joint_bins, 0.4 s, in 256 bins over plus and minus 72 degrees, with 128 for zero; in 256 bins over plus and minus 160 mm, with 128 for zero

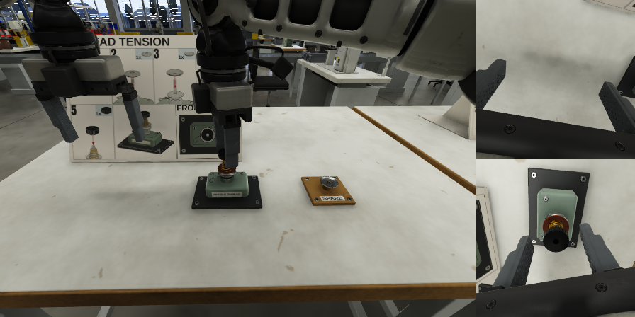R joints 116 -5 -92 67 -65 96 -46, 415 93 99, 0 0 -100, -87 -49 0, 55. L joints 146 58 -124 102 119 -99 50, 391 305 124, 0 0 -100, 21 -98 0, 110. Torso joints 236. Base. Head 11 33. Camera 127 17 279, 82 16 -55, 19 -98 0

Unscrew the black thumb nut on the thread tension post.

136 127 117 128 140 121 209 128 128 128 128 128 128 128 128 255 128 128 128 128 128 128
